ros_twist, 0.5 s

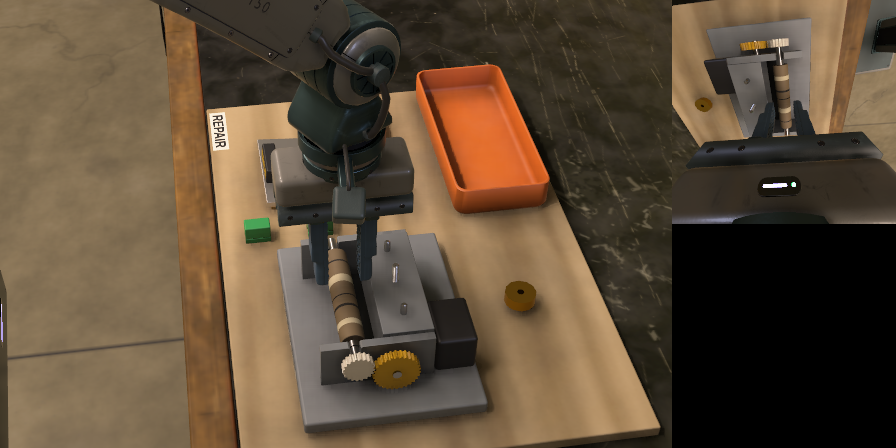R 484 32 103, 0 -1 -100, -100 8 0, 27. Base. Camera 326 -643 784, 16 72 -67, 97 -22 0

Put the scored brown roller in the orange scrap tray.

twist: {linear: {x: 0.000, y: 0.000, z: -0.059}, angular: {x: 0.00, y: 0.00, z: 0.00}}
gripper: {position: 0.027}
cmd_vel: {linear: {x: 0.000, y: 0.000}, angular: {z: 0.000}}
